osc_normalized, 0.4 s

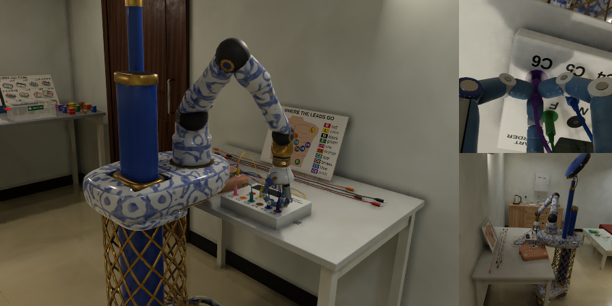R 194 -296 65, -1 0 -100, 27 96 -1, 7, tips 0 -11 131, 11 6 132, -10 5 132. Base. Camera -835 -1047 614, 69 67 -28, 70 -71 3

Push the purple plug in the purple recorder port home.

[-0.001, -0.001, -0.024, 0.000, 0.000, 0.000, 0.95, 0.000, 0.014, -0.013, -0.014, -0.009, -0.022, 0.016, -0.007, -0.015, 0.000, 0.000, 0.000]
